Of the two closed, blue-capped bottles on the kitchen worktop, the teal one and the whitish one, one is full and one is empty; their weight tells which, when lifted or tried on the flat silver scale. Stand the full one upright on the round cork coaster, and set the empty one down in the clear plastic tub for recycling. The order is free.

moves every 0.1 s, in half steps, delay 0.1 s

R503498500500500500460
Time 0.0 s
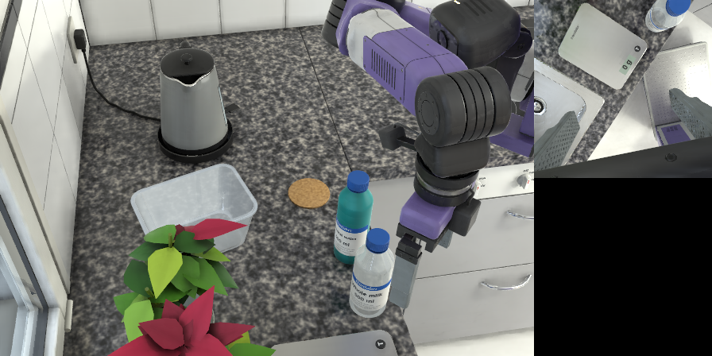C544 R546669379500600500559500581110e532621461

R495498507e505492509
R483500514e512478524
R462504530e515484540
R444506545
R431508558e516516560
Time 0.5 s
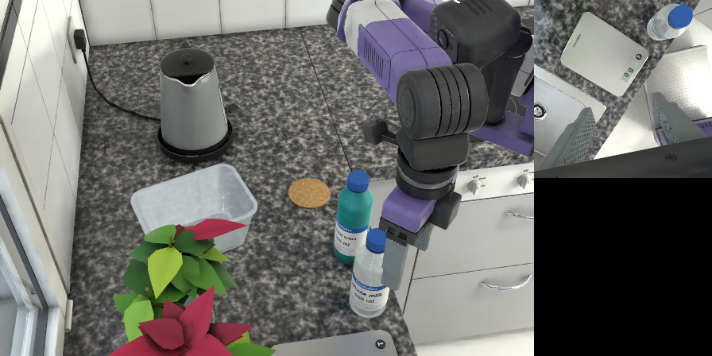C544 R540669384500600500559500581070e534618466

R427510565e526498565
R429510571e528496560
R434512577e525512560
R448514584
R463514592
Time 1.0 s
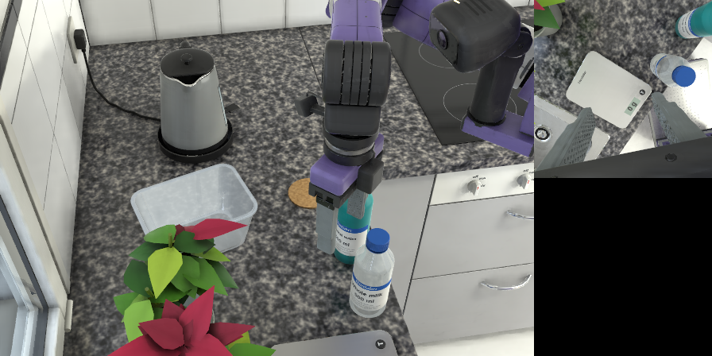C544 R520673403501600500559500581070e540621483

R482514596e551500575
R503514600e565486579
R523512598e569498581
R539512593
R550516589
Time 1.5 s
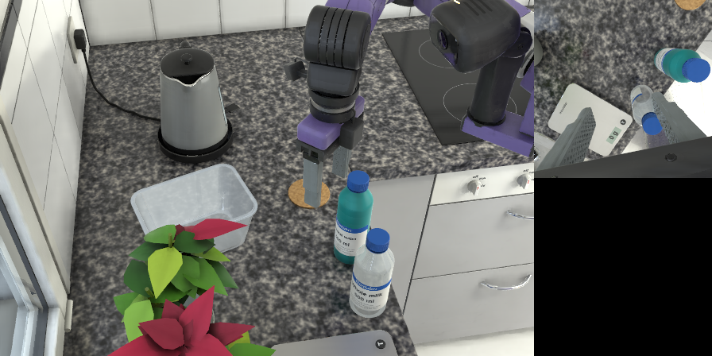C544 R520678430500600500559500581070e555622504

R557518585
R559522579
R554528570
R540532550
R522530526
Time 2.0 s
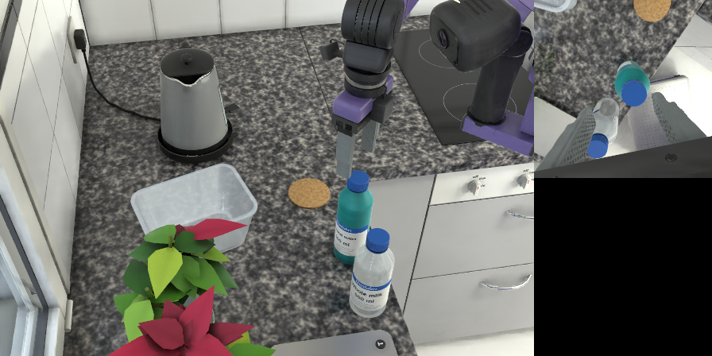C544 R534685452499600500559501581070e577629522

R509522508
R504508502
hold
hold
hold
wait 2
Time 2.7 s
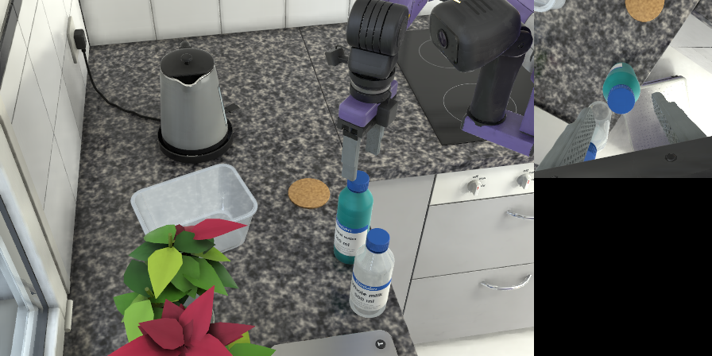C544 R536689454500600500559500581070e581633525

R500496497
hold
R502496499
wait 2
R502508499
R503522497
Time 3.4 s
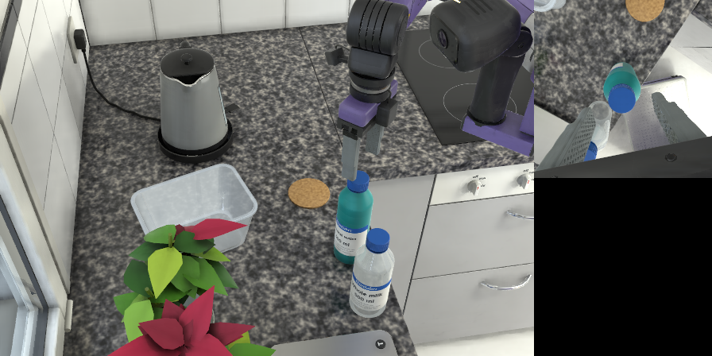C544 R536689454500600500559500581070e581633525

R503538497
R502546499500500500490
R502540499
R502526499
R502510499
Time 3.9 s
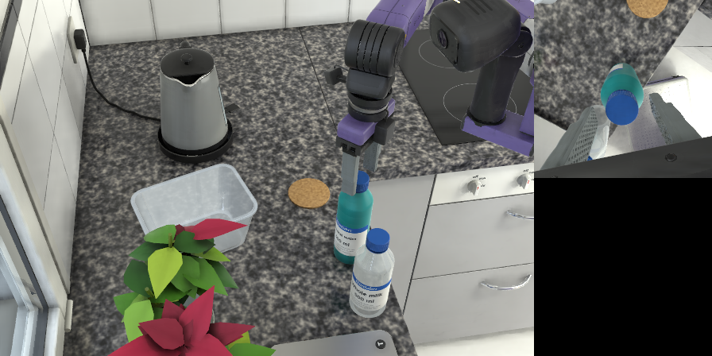C544 R536699453500600500559500581060e581639525

R503502500
hold
R500498500500500500460
hold
hold
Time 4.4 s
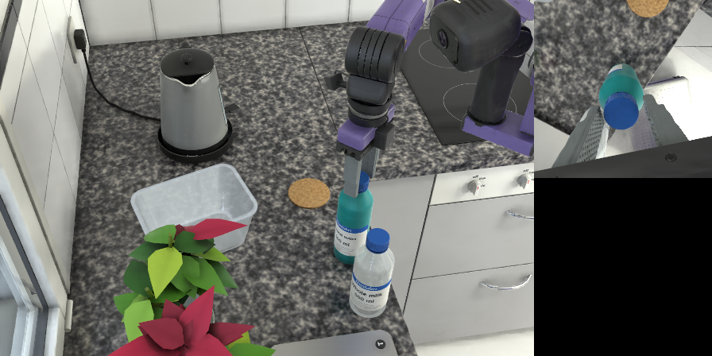C544 R536701453500600500559500581039e581640526

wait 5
R503498500
hold
hold
hold
R501482502
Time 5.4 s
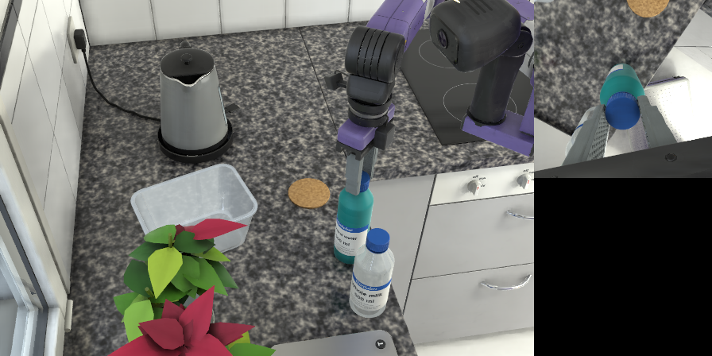C544 R537701453500600500559500581037e581640526

R501468502
R500462500
R502460499
R502472499
hold
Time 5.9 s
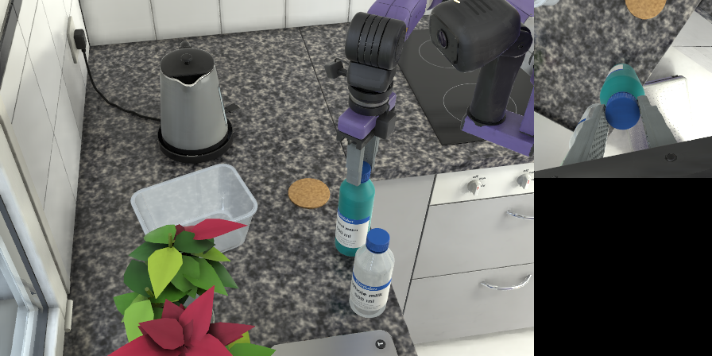C544 R537694454501600500559500581037e581636525

hold
R495494515
R486492533
R475490558
R467488578
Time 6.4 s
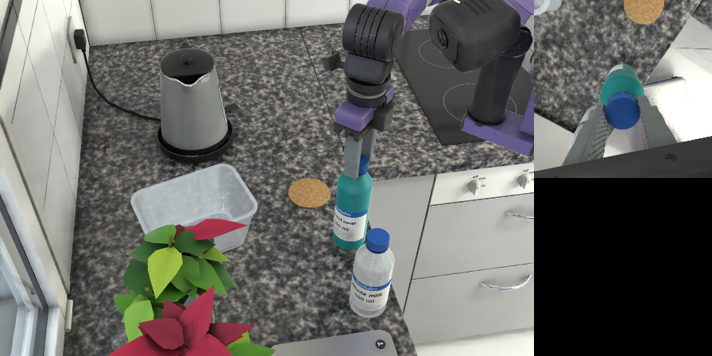C544 R535693457500600500559500581037e583636526

R463488592e545486516
R458488596e543472513
R458494599e531482508
R460502595
R467518578
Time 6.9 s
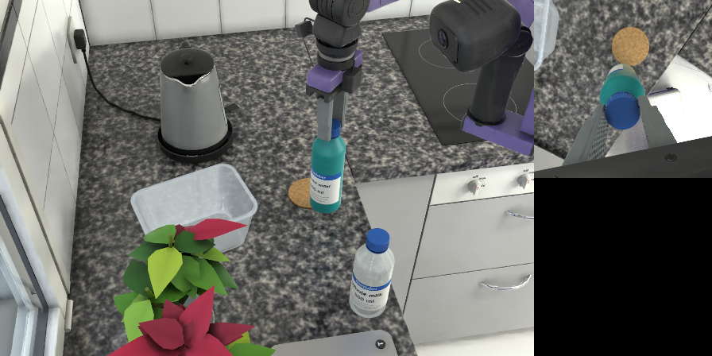C544 R524691482501600499559500581037e594633530

R475532558
R486530530501500502500
R495518507
R500506497
hold
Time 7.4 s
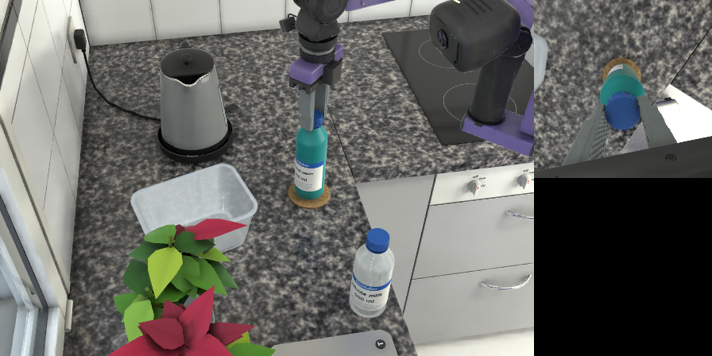C544 R518699496500600500559500581037e596638531

R502496499
hold
R502500499500500500525
hold
hold
hold
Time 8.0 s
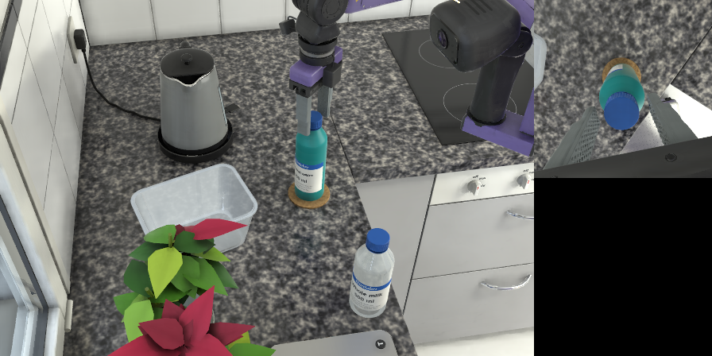C544 R518700495500600500559500581062e595639531

hold
R502496499
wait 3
R514496488499504498508
R532496476496508498500
R555494456495512497500
R570492438493516495500
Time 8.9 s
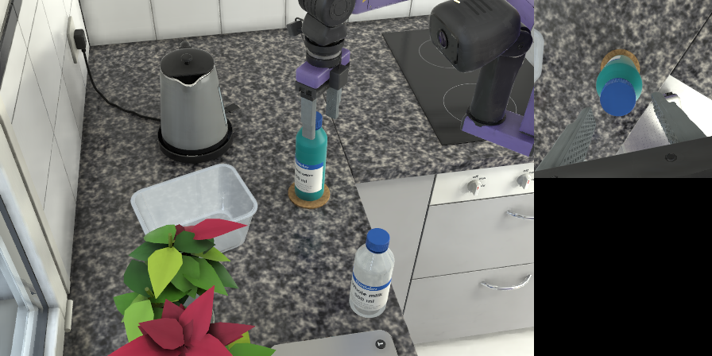C544 R523699492501600498563501578070e597639532

R570490422492518494500
R563490410492520494500
R548490399494520492500
R530490390494518492500
R513490386491518492500
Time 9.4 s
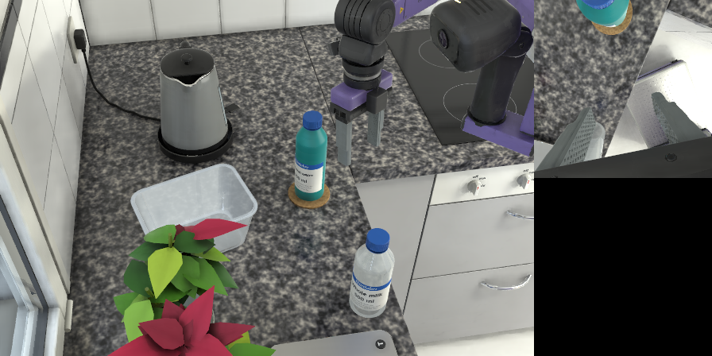C544 R539697468505600492575501566070e599637532

R505490385489518493500
R501488387492518494500
R502488388492518494500
R506490390490518495500
R513490397490518495500
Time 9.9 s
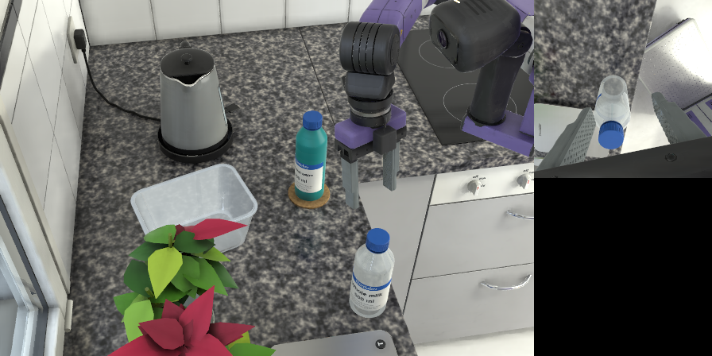C544 R540695437509598484586501551070e578633523

R513492423493516495500
R508494451495510497500
R506496476
R504496492497502500500
hold
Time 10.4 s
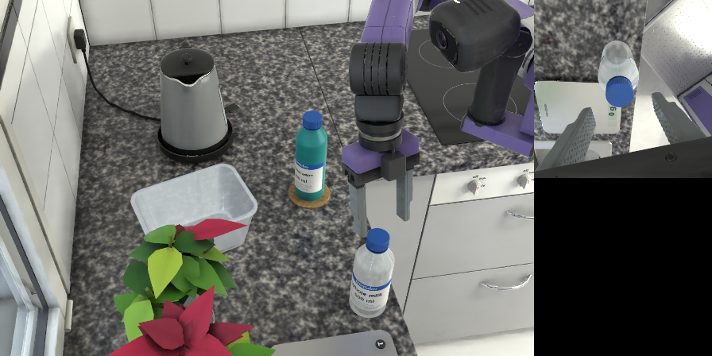C544 R542694422510597479590500543070e566632516

hold
R500508500
R499520498
R502534499
R502542499500500500490
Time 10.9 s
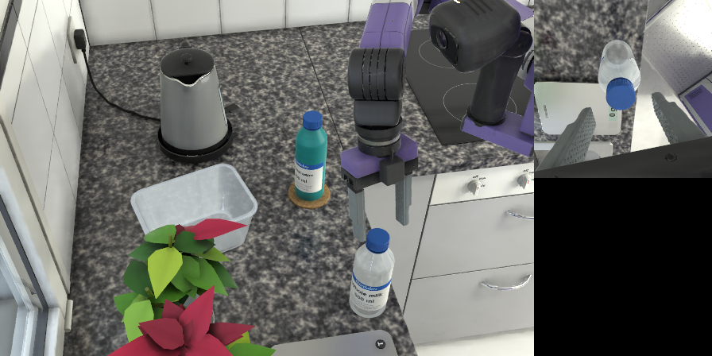C544 R542697422510597478591500542070e566633516

R502538499
R500524500
R500510500
hold
R503498500
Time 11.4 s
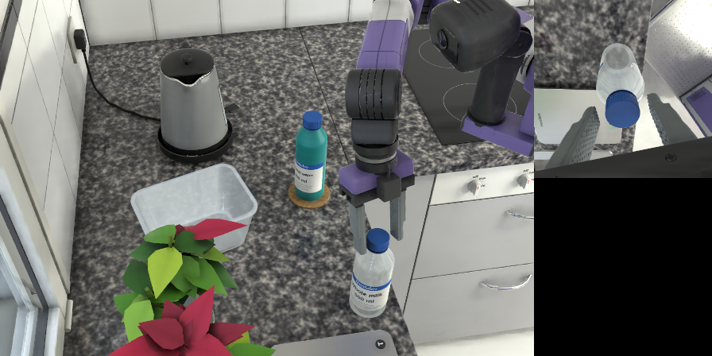C544 R542705422510597478591500542060e566638516

R503498500501500502460
hold
hold
hold
hold
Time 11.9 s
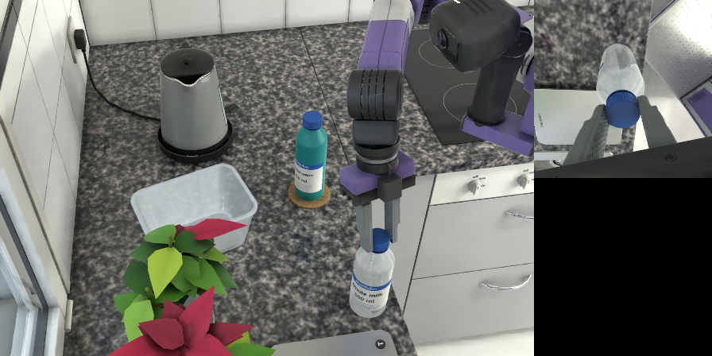C544 R542705422510597478591500542037e566638516

hold
R500482500
R494466500
R476448502
R456434506
R435434510
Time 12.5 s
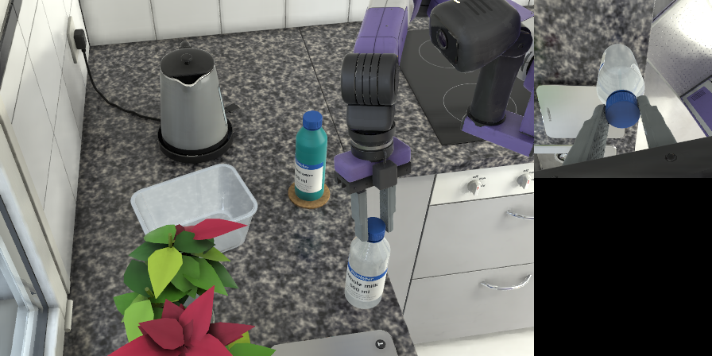C544 R538696422510597478591500542037e565634516

R420442511
R412452514
R409458517
R409462522
R410464527
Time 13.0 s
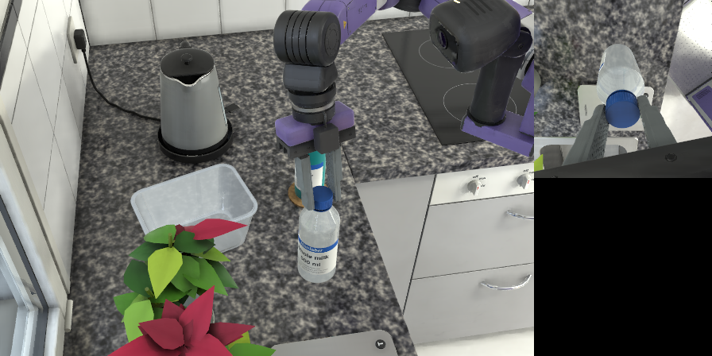C544 R515683427511597478591500542037e559628510

R411464531
R413464537
R416464543
R417464547501500502500
R421464552
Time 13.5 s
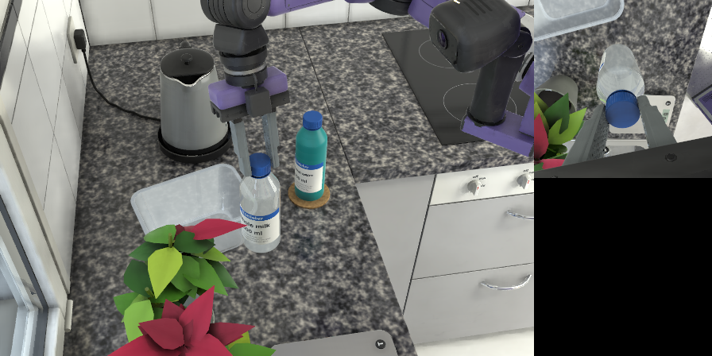C544 R490673437511597478591500542037e552625501

R423464558
R425470564
R427480565
R434502564
R443520556
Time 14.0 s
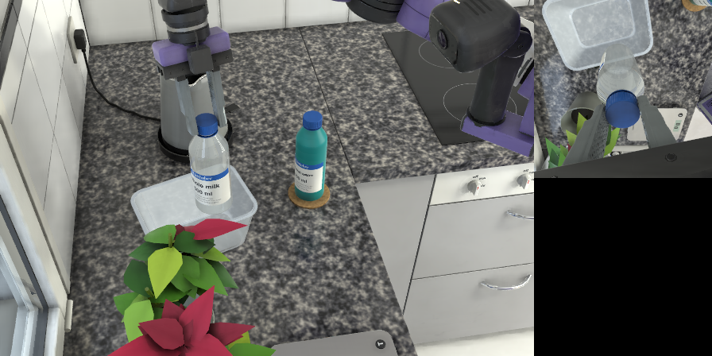C544 R469666453511597477591500542037e543622489

R461528541
R480526522
R493516511
hold
hold
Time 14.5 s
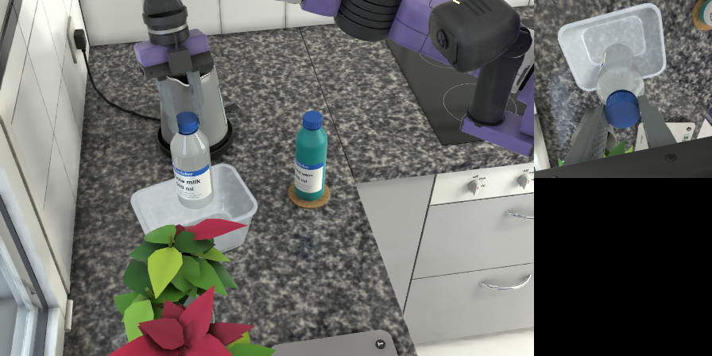C544 R462672461510597478591500542037e538624480

hold
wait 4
R500508503
R496524508
R495548510
R495570507
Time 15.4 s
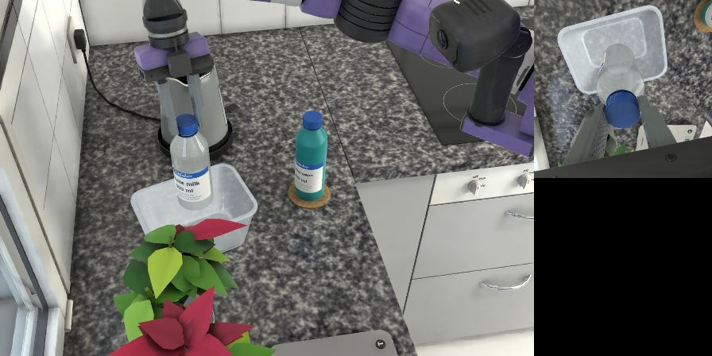C544 R461675462510597479591500542037e538626481

R498586504
R501588502
R502578499
R502562499
R503538500
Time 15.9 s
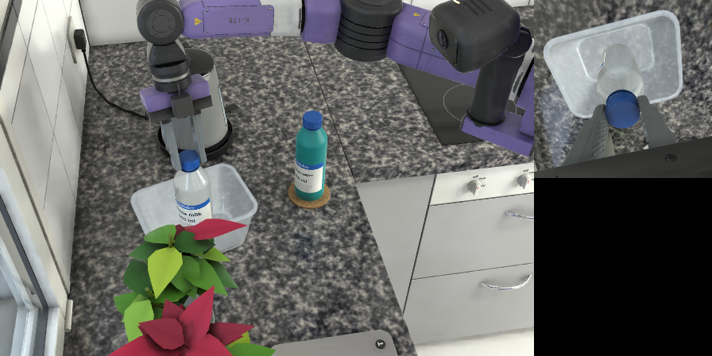C544 R460697462510597479591500542037e538638484

R503520500
R503506500
hold
hold
R502498499500500500526
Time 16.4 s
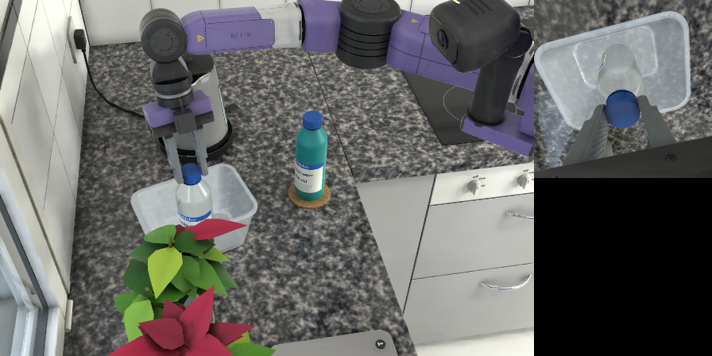C544 R460704463510597478591500542037e538641486

hold
hold
hold
R503494500500500500507
R503482500
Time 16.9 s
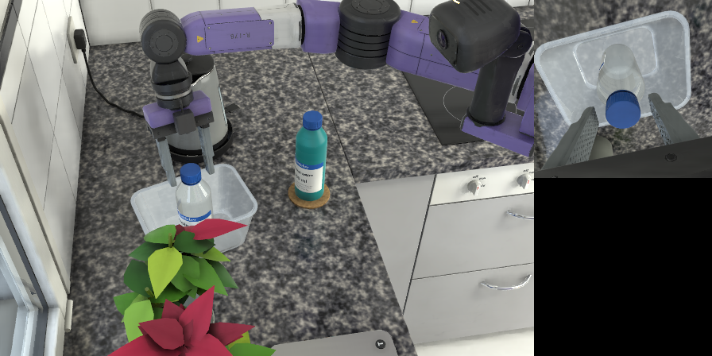C544 R460704462510597479591500542070e538641485

R503464500
R503440500
R508420501
R524414498
R537420494
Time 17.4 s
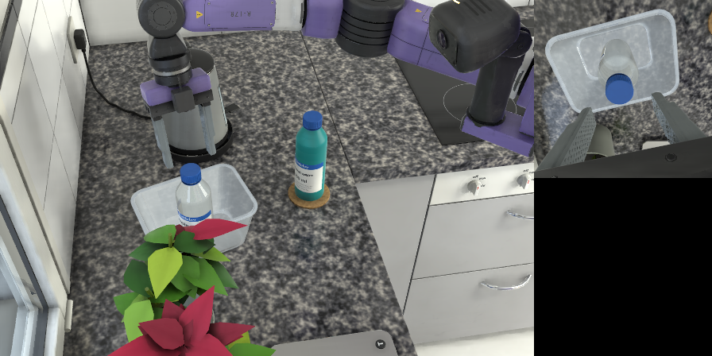C544 R461690462510597479591500542070e539635485

R535440494
R526464496
R513482500
hold
hold
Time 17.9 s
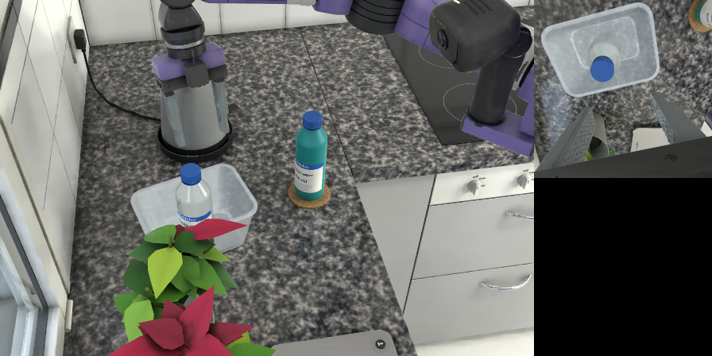C544 R468679461510597479591500542070e543628491

hold
hold
hold
hold
hold
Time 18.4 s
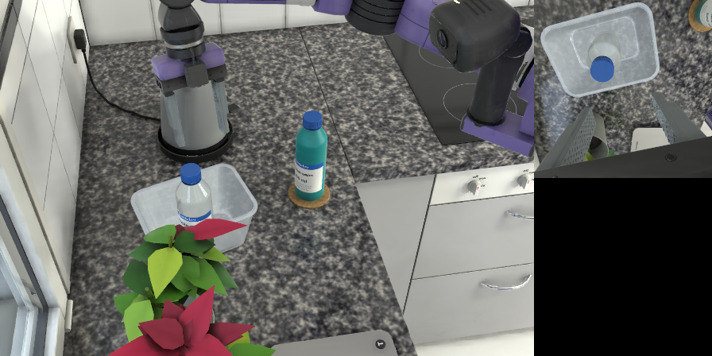C544 R468679461510597479591500542070e543628491

hold
hold
hold
hold
hold
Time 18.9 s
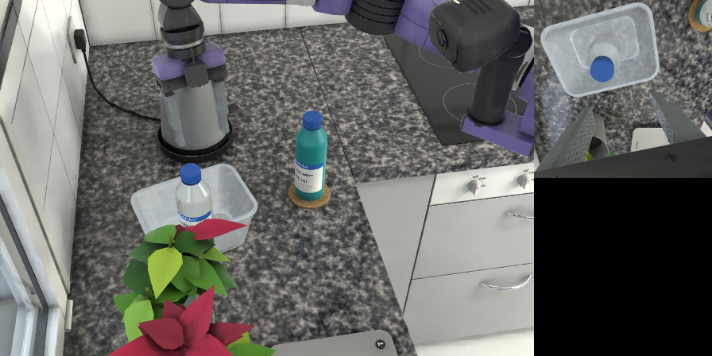C544 R468679461510597479591500542070e543628491

done
